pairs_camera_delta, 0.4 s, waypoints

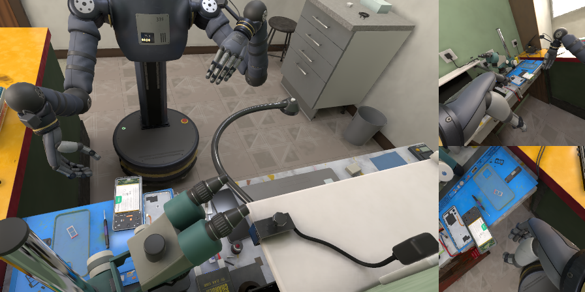R -359 53 690, 71 36 60, -49 87 6, 34, tips 15 22 124, 21 70 125, 4 71 125, -12 73 122, -27 77 109. L -16 -230 766, -50 72 48, 17 -47 87, 96, tips 15 12 123, 21 -106 124, 4 -106 125, -13 -107 122, -28 -104 102. Camera 1427, 14 -65 -74

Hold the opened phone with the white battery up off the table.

R: position x=+7 y=+12 z=+13 rotation rx=+12.1 ry=+13.1 rz=-0.2 grip=-10 thumb thumb_x=+0 thumb_y=+6 thumb_z=-1 index index_x=+0 index_y=-3 index_z=+0 middle middle_x=+0 middle_y=-2 middle_z=+0 ring ring_x=+0 ring_y=-2 ring_z=+0 little little_x=+0 little_y=-4 little_z=+0 | L: position x=+0 y=+0 z=-1 rotation rx=+0.1 ry=-0.6 rz=-0.1
